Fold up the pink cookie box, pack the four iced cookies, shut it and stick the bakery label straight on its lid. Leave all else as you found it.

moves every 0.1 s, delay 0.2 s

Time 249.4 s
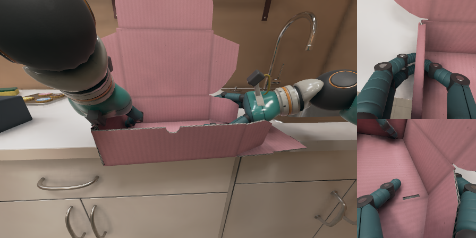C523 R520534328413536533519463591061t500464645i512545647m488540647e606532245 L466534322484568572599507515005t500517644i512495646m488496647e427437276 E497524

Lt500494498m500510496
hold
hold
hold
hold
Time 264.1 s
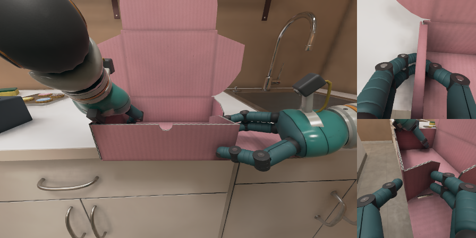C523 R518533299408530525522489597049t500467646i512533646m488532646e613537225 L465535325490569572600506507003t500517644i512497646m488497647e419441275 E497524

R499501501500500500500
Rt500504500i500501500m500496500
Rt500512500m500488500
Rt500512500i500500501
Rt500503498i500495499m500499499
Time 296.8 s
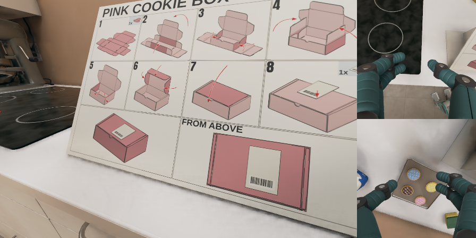C523 R586500315500600500402500479066t500458642i512541643m488541643e626447253 L414498305519576563596500471038t500528645i512473646m488473647e366447204 E497524

hold
hold
hold
hold
E498499
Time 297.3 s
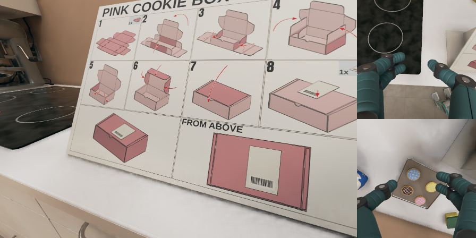C523 R586500315500600500402500479066t500458642i512541643m488541643e626447253 L414498305519576562596500471038t500528645i512473646m488473647e366447204 E497524

E482493
E452482
E418470
E390460
E378456
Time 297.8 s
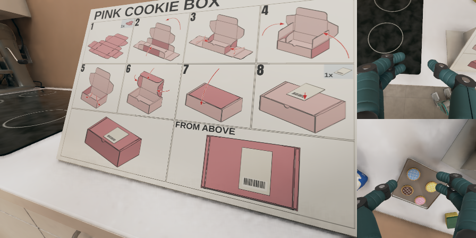C522 R580501320500600500404500472066t500458642i512541643m488541643e624447261 L409499299514576563598500478038t500528645i512473646m488473647e368448195 E493522

E383458
E406466
E441479
hold
hold
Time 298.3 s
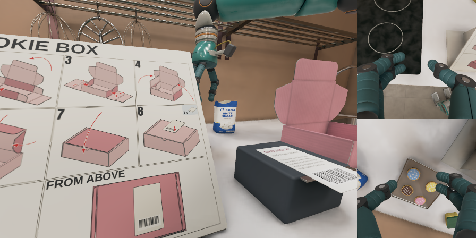C509 R510506348500600500438500422066t500458642i512541643m488541643e580453326 L384505232475576560592500539038t500528645i512473646m488473647e411453123 E458509

hold
hold
hold
hold
R490515507
R481531515
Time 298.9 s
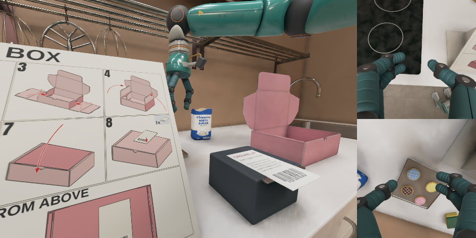C508 R502506349500600500443500418066t500458642i512541643m488541643e574453331 L383505224471576558589500545038t500528645i512473646m488473647e418454118 E454508

R477540518
R479540517500500500500
R485542511
R491541506
R496526503
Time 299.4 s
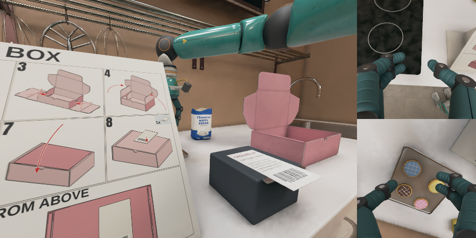C508 R492526356501600500443500418066t500458642i512541643m488541643e563462334 L383505224471576558589500545038t500528645i512473646m488473647e418454118 E454508

R499510501
hold
hold
R503507502499493500500
R506515504499486500500
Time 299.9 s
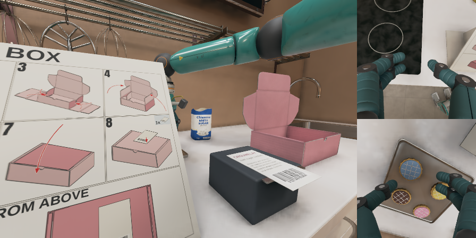C508 R491533357500600500443500418066t500458642i512541643m488541643e561465335 L383505224471576558589500545038t500528645i512473646m488473647e418454118 E454508

R507519505499483501500
R507518505499483501500
R505515503499490500500
R501512500500496500500
R500510499
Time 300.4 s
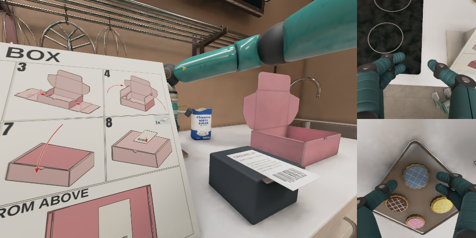C508 R494541359500600498465498406066t500458642i512541643m488541643e563469336 L383505224471576558589500545038t500528645i512473646m488473647e418454118 E454508

R500509500
R500506500
hold
hold
hold
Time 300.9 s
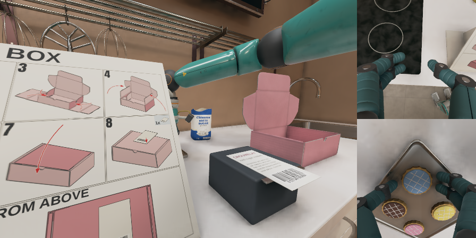C508 R494544360499600499466499406065t500458641i512540643m488541643e563470336 L383505224471576558589500545038t500528645i512473646m488473647e418454118 E454508

R500504500t500502498i500498497m500498497
R500505500t500502500i500499500m500498500
R500507500t500506500i500496500m500496500
R500508499t500506500i500497500m500497500
R500510499t500509499i500495499m500495499
R500511499t500508499
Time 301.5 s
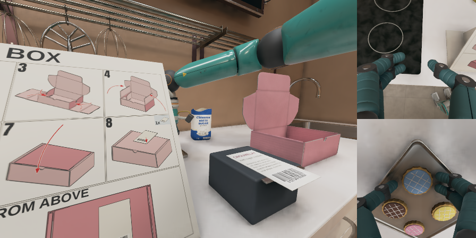C508 R494545360499600499466499406061t500460640i512538642m488538642e563470336 L383505224471576558589500545038t500528645i512473646m488473647e418454118 E454508

R501511499t500507499
R501510499i500497500m500497500
R501508499
R501504499
R501497500t500503499i500497499m500498499
R501488500i500498499e501491499
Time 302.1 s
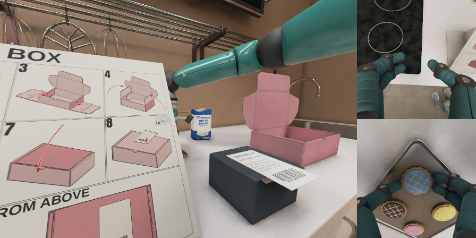C508 R494545360499600499466499406052t500466638i512535640m488535640e562470336 L383505224471576558589500545038t500528645i512473646m488473647e417454118 E454508

R500470500
R500460499i500498499m500499499
R500472499
Rt500501499
Rt500502499i500498499
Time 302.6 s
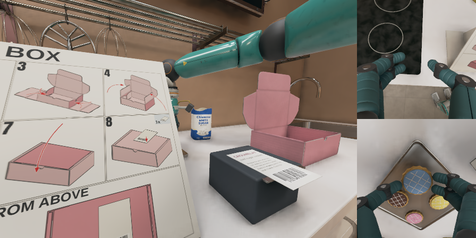C508 R494532359499600499466499406049t500467638i512534639m488533639e564464335 L384505224471576558589500545038t500528645i512473646m488473647e418454118 E454508

Rt500502498i500498498m500499499
hold
hold
Ri500497499m500499499
hold
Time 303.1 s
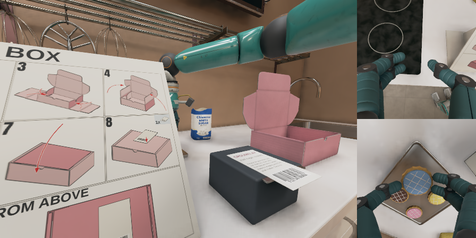C508 R494532359499600498466498406049t500467636i512534638m488532638e564464335 L383505224471576558589500545038t500528645i512473646m488473647e418454118 E454508

Rm500499499
R500501500t500503498i500497498m500499498
hold
hold
R507484496500503500500m500498499
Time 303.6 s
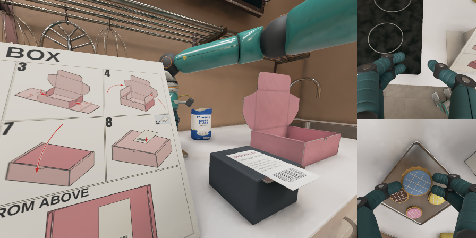C508 R494532359500600498466498406049t500467635i512534637m488532637e564464335 L383505224471576558589500545038t500528645i512473646m488473647e418454118 E454508

R517469491500508500500m500498499
R529472485501516500500t500503499
R538485479501522499500i500497498m500498498
R545492478501523499500t500503498
R548494480500519499500
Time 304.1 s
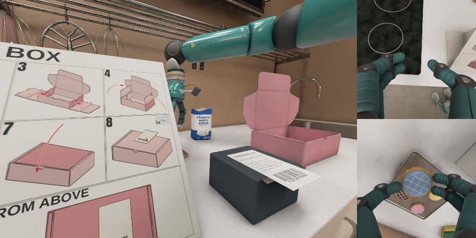C508 R503523354499600500451499413049t500467634i512534636m488532636e577459332 L383505224471576558589500545038t500528645i512473646m488473647e418454118 E454508

R551495484500511499500t500504498
R552496487i500496499m500498499
R553497488
R553498489t500503499i500496498m500497498
R553498490
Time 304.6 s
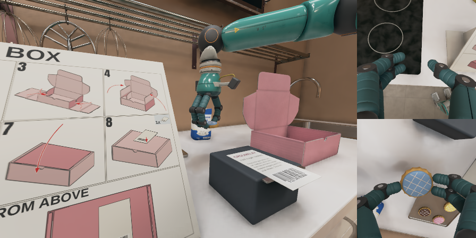C508 R530520345500600501432501426048t500467633i512533635m488532634e602454318 L383505224471576558589500545038t500528645i512473646m488473647e418454118 E454508

R554497492e536495461
R553498499499503499500t500504498e531498463
R551499508499506499500e523499469
R549501520499510499500e515498478
R546500529500513500500e508498487
